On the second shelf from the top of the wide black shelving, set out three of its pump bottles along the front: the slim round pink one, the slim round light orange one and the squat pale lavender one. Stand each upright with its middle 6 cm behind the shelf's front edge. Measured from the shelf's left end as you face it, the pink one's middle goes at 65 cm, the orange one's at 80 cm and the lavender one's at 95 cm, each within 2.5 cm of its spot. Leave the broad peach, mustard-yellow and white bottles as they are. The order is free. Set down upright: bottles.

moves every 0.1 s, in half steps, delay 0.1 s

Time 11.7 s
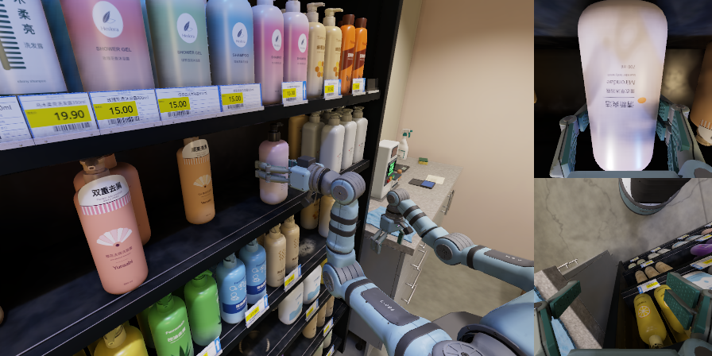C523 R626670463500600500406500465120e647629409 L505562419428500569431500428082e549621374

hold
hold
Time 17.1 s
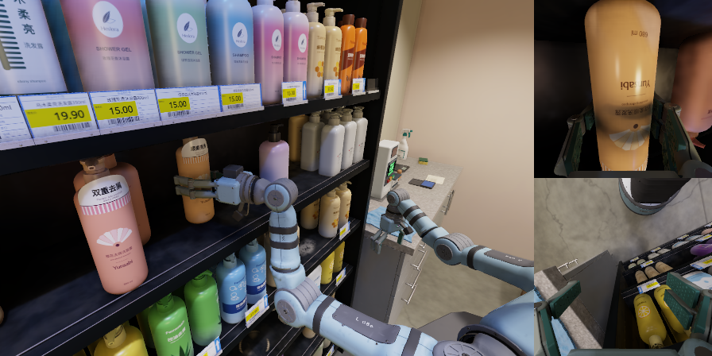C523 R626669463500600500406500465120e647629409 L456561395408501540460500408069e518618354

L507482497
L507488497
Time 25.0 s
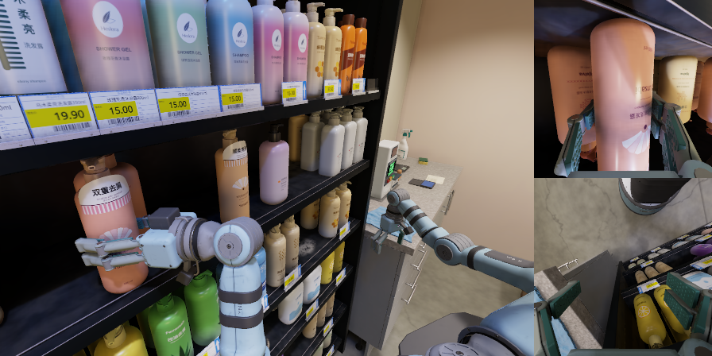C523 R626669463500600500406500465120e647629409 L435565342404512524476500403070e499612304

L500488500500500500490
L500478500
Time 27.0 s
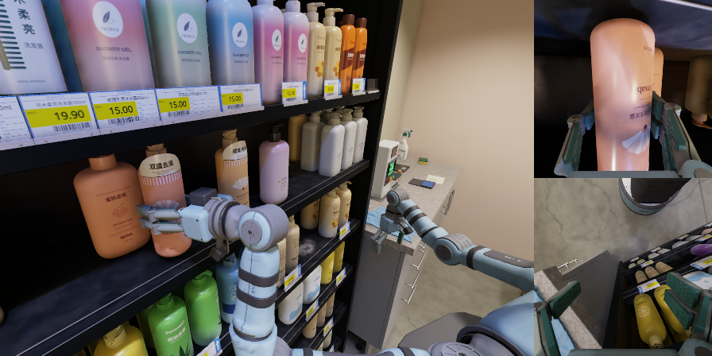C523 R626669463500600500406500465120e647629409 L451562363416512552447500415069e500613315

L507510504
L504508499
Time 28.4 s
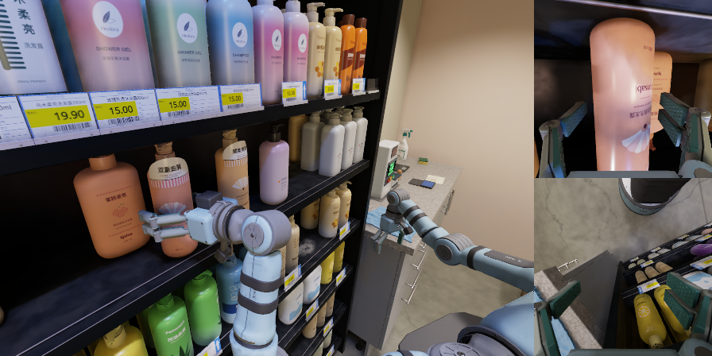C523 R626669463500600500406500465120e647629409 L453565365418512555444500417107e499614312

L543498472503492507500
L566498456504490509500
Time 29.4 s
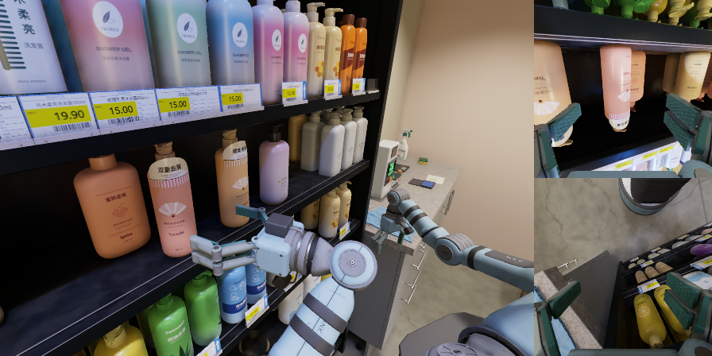C523 R626669463500600500406500465120e647629410 L479564347410498544456500410120e500607292

L500500498
hold
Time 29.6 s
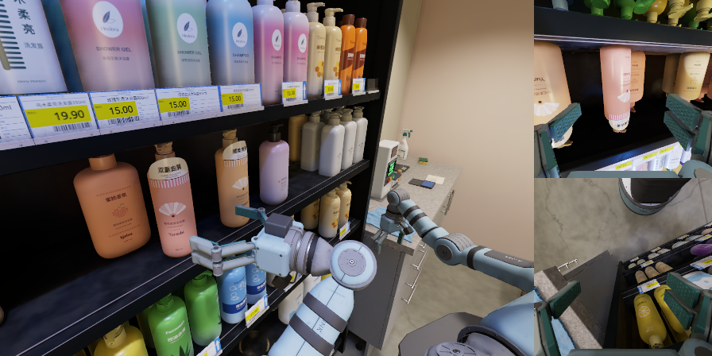C523 R626669463500600500406500465120e647629409 L479564347410498543457500410120e500607291

hold
hold
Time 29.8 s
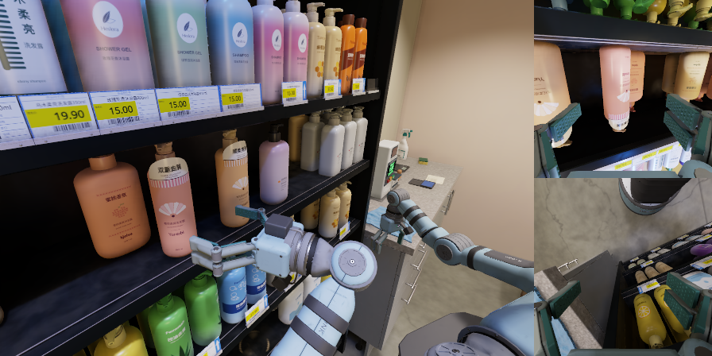C523 R626669463500600500406500465120e647629410 L479564347410498543457500410120e501606289

hold
hold
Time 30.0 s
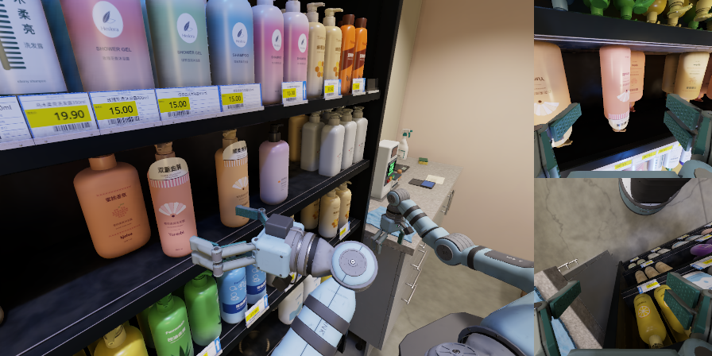C523 R626669463500600500406500465120e647629409 L479564347410498543456500410120e501606289

hold
hold
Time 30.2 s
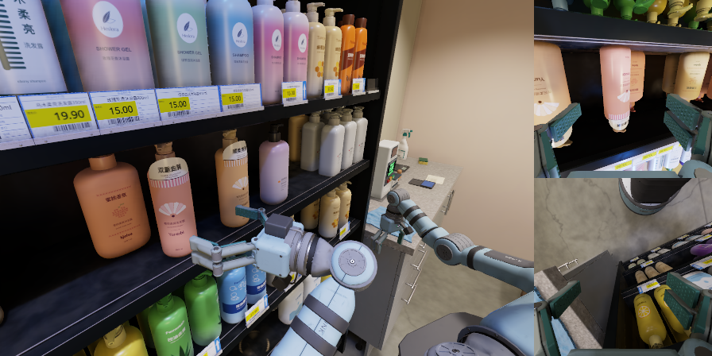C523 R626669463500600500406500465120e647629409 L479564347410498544456500410120e501606289

hold
hold
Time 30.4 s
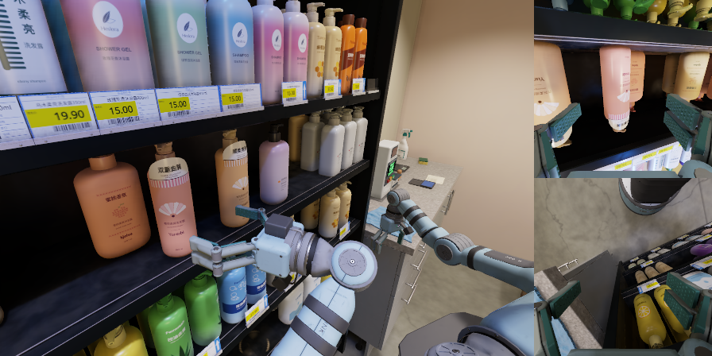C523 R626669463500600500406500465120e647629409 L479564347410498544456500410120e501606289

hold
hold
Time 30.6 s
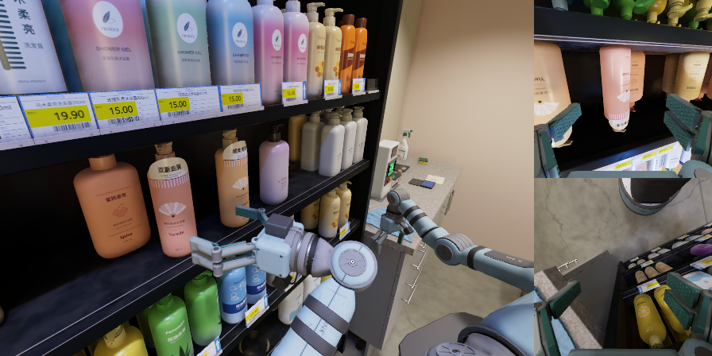C523 R626669463500600500406500465120e647629409 L479564347410498544456500410120e501606289

hold
hold
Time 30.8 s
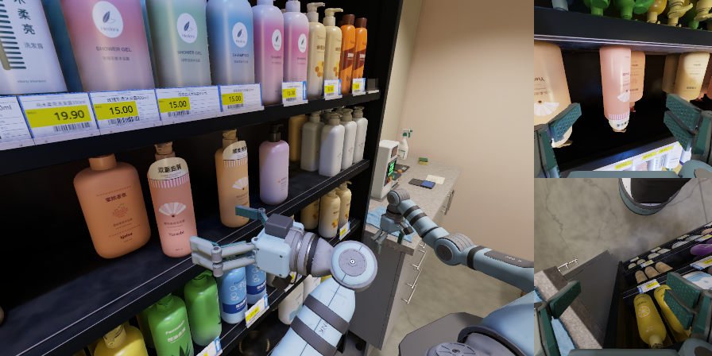C523 R626669463500600500406500465120e647629409 L479564347410498544456500410120e501606289

done
